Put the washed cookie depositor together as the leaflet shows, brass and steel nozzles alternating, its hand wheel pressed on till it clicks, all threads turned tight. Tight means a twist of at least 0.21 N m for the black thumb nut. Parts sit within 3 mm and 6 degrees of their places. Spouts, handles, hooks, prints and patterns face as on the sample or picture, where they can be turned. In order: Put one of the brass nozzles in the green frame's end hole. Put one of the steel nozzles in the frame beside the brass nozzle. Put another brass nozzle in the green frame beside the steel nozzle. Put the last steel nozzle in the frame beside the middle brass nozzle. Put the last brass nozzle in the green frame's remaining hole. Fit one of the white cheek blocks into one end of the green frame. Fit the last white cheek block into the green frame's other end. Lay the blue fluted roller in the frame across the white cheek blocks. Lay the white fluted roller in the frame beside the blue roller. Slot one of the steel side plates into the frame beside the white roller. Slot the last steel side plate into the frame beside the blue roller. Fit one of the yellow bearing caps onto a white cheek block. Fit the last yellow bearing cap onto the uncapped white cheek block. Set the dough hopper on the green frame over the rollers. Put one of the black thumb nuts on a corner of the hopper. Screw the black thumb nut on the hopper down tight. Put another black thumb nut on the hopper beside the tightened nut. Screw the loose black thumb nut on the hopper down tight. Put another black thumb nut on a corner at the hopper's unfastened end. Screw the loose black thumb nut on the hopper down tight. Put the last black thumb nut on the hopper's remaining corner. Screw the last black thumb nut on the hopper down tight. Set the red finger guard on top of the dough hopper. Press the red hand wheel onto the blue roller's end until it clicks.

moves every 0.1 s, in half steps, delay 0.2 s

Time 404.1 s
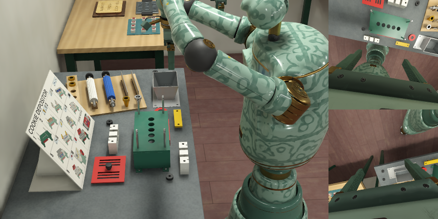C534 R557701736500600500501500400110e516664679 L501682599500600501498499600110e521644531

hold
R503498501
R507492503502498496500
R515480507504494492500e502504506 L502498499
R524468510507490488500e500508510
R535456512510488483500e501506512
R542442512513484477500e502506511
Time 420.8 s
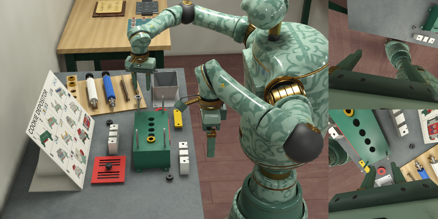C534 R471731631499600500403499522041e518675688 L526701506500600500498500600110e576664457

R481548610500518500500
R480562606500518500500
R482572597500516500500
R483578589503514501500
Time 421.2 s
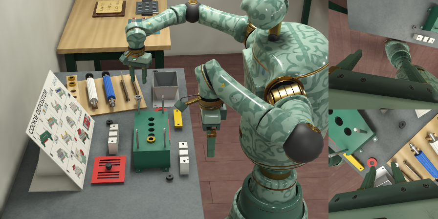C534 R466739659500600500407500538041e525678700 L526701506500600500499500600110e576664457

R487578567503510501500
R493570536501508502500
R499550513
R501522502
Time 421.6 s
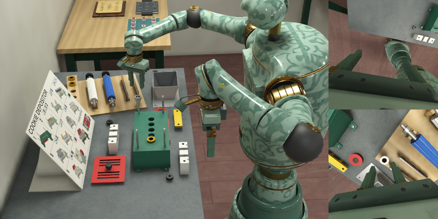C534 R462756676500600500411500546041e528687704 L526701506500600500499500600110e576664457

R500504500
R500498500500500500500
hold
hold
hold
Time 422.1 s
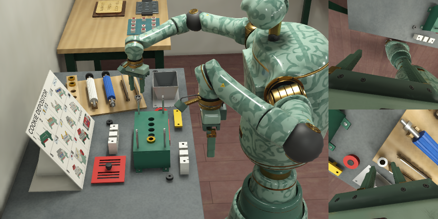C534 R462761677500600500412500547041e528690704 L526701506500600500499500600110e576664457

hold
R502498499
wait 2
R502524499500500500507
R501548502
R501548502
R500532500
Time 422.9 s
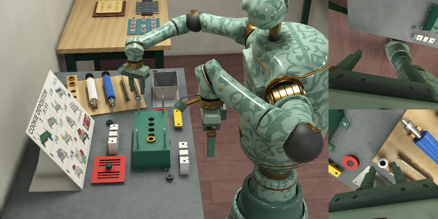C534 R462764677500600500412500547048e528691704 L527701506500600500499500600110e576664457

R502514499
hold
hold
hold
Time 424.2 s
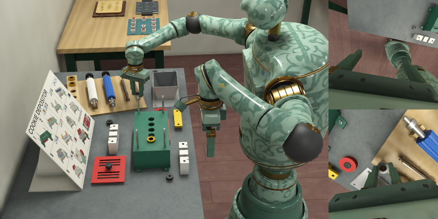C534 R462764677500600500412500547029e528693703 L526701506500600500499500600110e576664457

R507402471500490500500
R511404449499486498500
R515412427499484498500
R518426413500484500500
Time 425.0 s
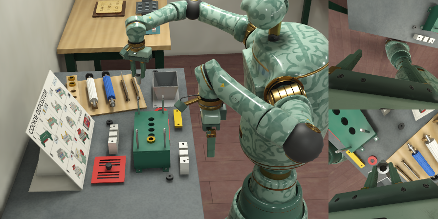C534 R467729654500600500405500532029e525675700 L526701506500600500499500600110e576664457

R523490388500480500500e464502440
R525504388500480500500e465512439
R525518391498482501500e468510435
R522530393498482501500e470516431
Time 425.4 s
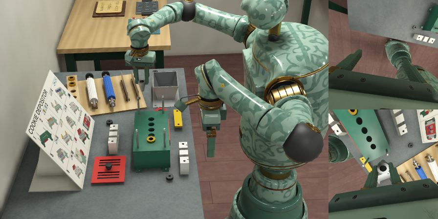C534 R472725629500600501402500517029e518672688 L526701506500600500499500600110e576664457

R522544398499484498500
R521556403497486499500
R518566410498486501500
R514568432498488501500
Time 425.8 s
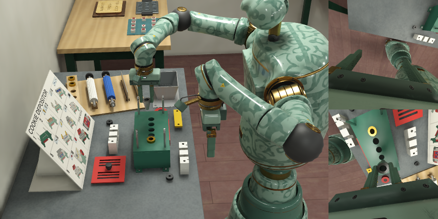C534 R477731609500600501400500506029e511676673 L526701506500600500499500600110e576664457

R510566462498492501500
R504550488
R500524500
R500504500500500500500
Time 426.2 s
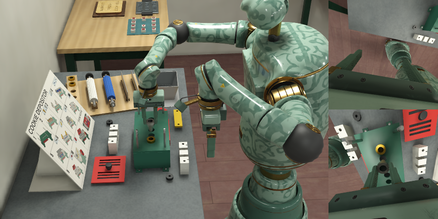C534 R480747594500600500400500497029e508684661 L526701506500600500499500600110e576664457

hold
hold
R501506502
R501512502
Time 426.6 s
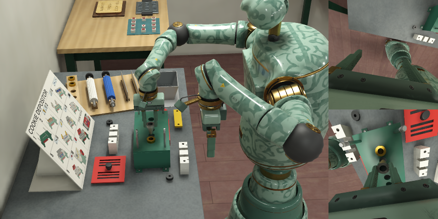C534 R480749594500600500400500497029e508686661 L526701506500600500499500600110e576664457

R501512502
R500514500
R500526500
R501534502
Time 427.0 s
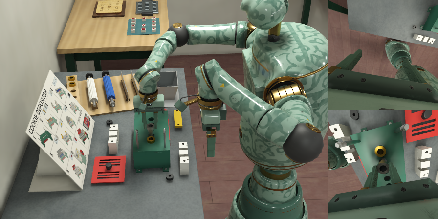C534 R480751594500600500400500497029e508687661 L526701506500600500499500600110e576664457

R501530502
R501522502
R501514502
R500510500
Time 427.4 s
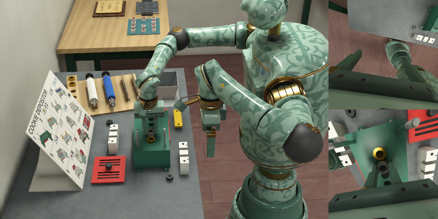C534 R480758594500600500400500497029e509691660 L526701506500600500499500600110e576664457

hold
R500500500
hold
hold
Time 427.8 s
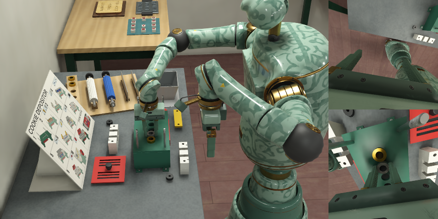C534 R480760594500600500400500497029e509692660 L526701506500600500499500600110e576664457

R500500500500500500512
hold
hold
hold
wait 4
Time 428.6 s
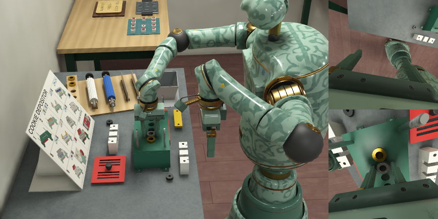C534 R480760594500600500400500497041e509693660 L526701506500600500499500600110e576664457

R501480502500502500500
R501450504500504500500
R500424522500512500500
R499408549500526500500
R499416580500536500500
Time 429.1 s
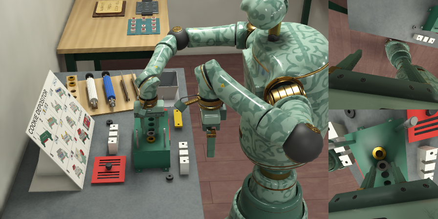C534 R480755594500600500400500498041e509690661 L526701506500600500499500600110e576664457

R499438605500542500500e525472590
R499460619502546499500e536490602
R499478626502550499500e543498602
R499502629502552499500e547504594
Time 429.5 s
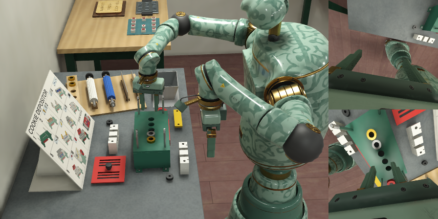C534 R479739607499600499402499518041e512680676 L526701506500600500499500600110e576664457

R498524625502550499500e550516584
R499544619502546499500
R500560614502544499500
R500564599502536499500
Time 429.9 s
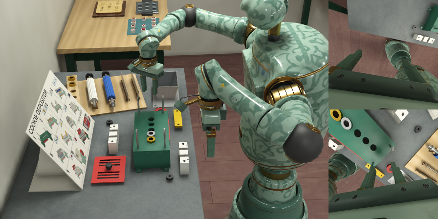C534 R478738637499600500418500557041e522682696 L526701506500600500498500600110e576664457

R500558578502526499500
R499542552500514500500
R501518523500506500500
R501502504
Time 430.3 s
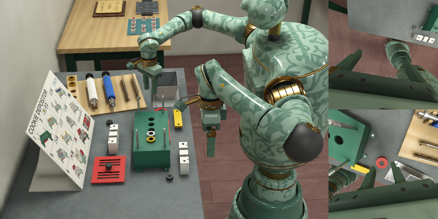C534 R478751658500600500436500577041e531688708 L526701506500600500499500600110e576664457

hold
hold
B501497503
B503490511
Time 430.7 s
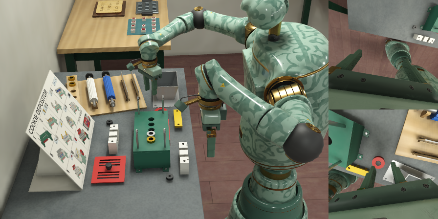C534 R478753661500600500438500579041e533690709 L526701506500600500499500600110e576664457

B507479523
B511468536
B514458547
B517451555
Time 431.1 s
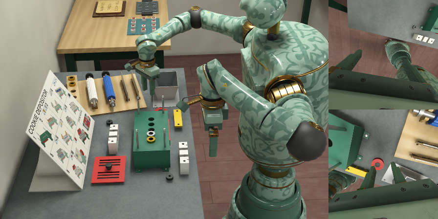C534 R474753661500600500435500576041e527690711 L528701507500600500495500600110e579664460

B520445562
B522441566
B522439569
B522440569
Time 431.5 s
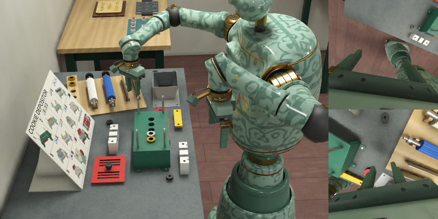C534 R457753660500600500424500565041e501690717 L535701517500600500479500598110e593664478

B522442566
B520446560
B517452553
B513461544
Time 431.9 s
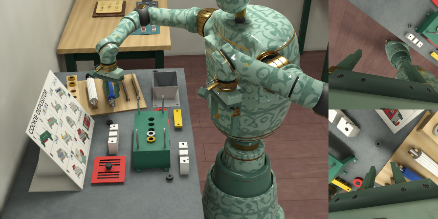C534 R435753654500600500412500548041e466690719 L540701531500600500459500591110e605664504

B510470534
B506480522
B503491510
hold
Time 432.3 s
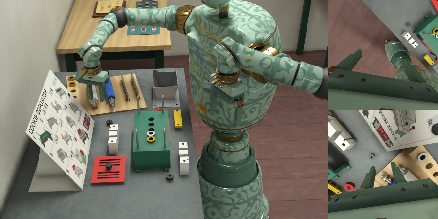C534 R421753648500600500406500535041e443690717 L542701540500600500447500585110e610664523

hold
hold
hold
R497500531500502500507
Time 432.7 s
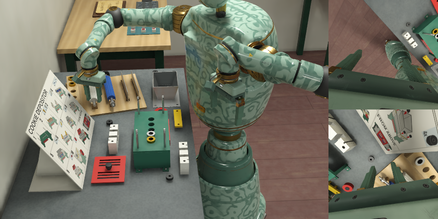C534 R419753646500600500406500534041e440690716 L543701541500600500446500584110e611664525

R495498564500506500500
R493496592500512500500
R488496610500516500500
R478496617500518500500
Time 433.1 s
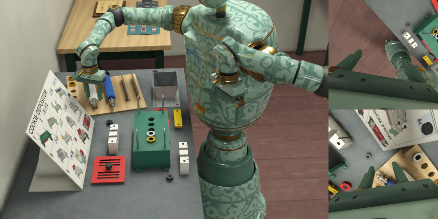C534 R419753653500600500407500536048e442689722 L542701541500600500446500584110e611664525

R467496615500520500500
R452498610502522499500
R439498602502522499500
R422496587501522502500
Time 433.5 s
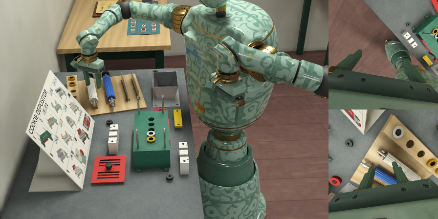C534 R414752677500600499412500548048e451688740 L542701541500600500446500584110e611664525

R409498576501520502500
R403502567501518502500
R406510557501516502500
R436530537501512502500
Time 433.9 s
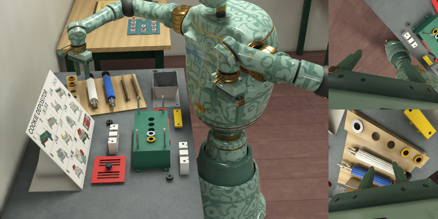C534 R400752695500600499420501560048e454688743 L542701541500600500446500584110e611664525

R468544517501508502500
R489532505
R497510499
hold
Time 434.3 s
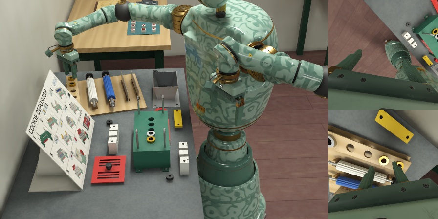C534 R383758706501600500427501569048e449691736 L542701541500600500446500584110e611664525

hold
hold
hold
R504524502
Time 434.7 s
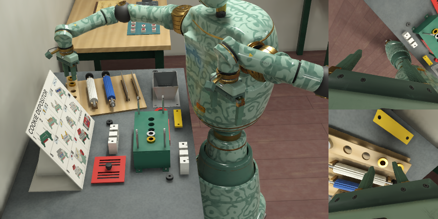C534 R383759706500600500427500569048e449691735 L542701541500600500446500584110e611664525

R507546503
R504546502
R500532500
R500516500
